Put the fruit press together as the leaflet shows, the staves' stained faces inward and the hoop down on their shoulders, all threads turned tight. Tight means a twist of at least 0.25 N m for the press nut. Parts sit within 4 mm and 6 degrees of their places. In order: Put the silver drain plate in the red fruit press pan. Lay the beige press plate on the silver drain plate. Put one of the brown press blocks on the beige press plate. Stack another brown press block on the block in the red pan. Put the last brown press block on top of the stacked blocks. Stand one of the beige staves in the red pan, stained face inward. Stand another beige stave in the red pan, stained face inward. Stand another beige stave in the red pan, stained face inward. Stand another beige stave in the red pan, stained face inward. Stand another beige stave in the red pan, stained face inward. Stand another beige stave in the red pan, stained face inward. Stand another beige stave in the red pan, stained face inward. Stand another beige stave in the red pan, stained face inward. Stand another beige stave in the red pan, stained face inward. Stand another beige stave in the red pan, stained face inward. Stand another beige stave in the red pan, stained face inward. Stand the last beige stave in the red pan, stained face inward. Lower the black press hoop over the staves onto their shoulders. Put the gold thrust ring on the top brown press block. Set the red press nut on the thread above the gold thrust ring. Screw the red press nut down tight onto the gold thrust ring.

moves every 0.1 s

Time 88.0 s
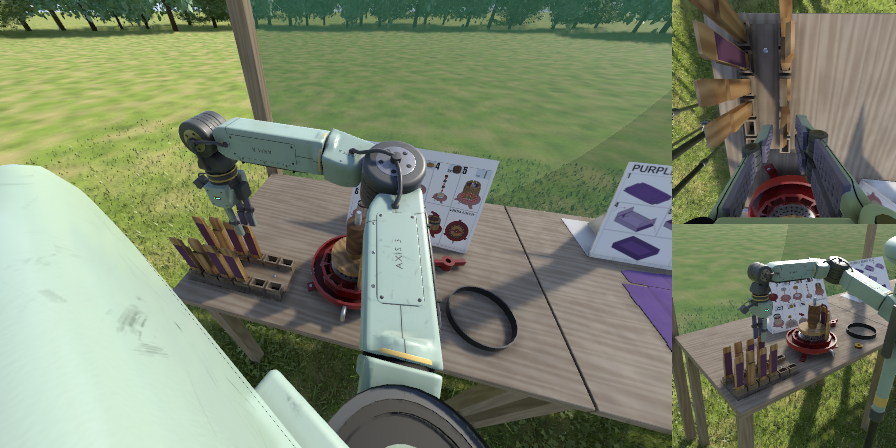C544 R439607358500600500525500597028e524552327

R501514500
R501507500
hold
hold
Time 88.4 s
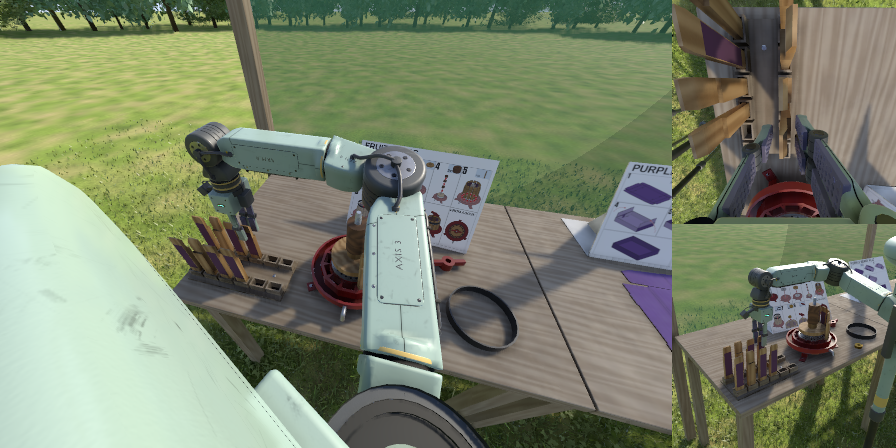C544 R439611358500600500525500597028e524554328

hold
R500500500500500500472
hold
hold
hold
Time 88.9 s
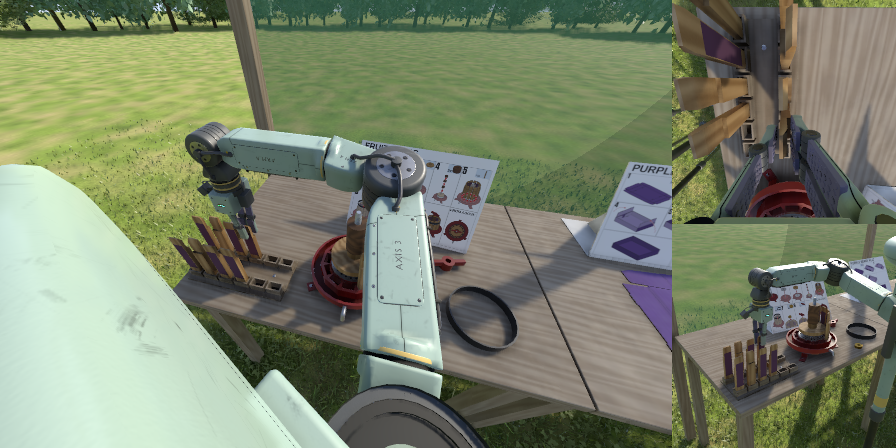C544 R439611358500600500525500597012e524554328

hold
hold
hold
hold
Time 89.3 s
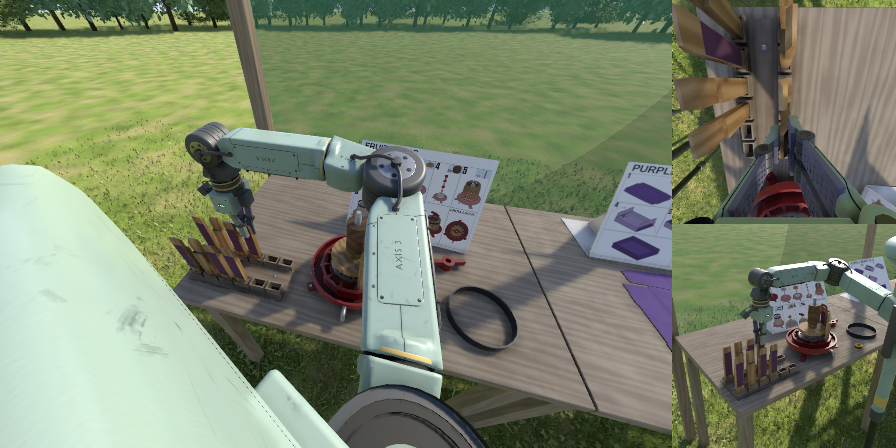C544 R439611358500600500525500597007e524554328

R500493500
R500483500
R505473500
R514470501500502500500
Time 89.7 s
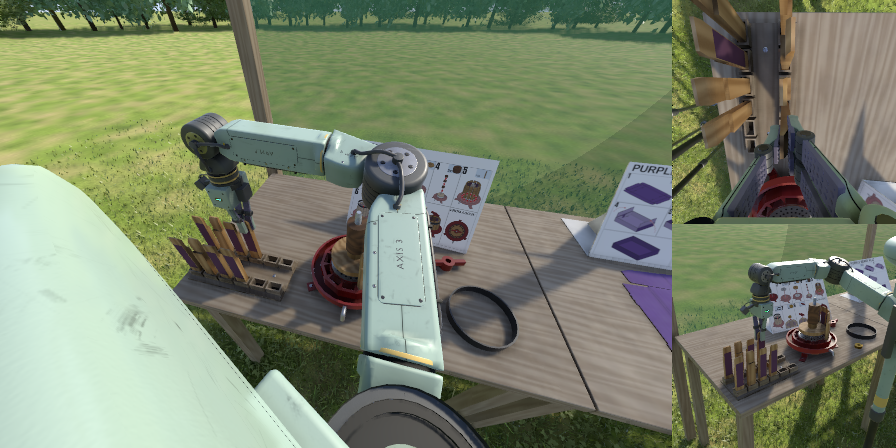C544 R440605358500600500525500597007e524551327

R527470502500504500500
R540472503500507500500
R548474504499510500500
R552477506499511500500
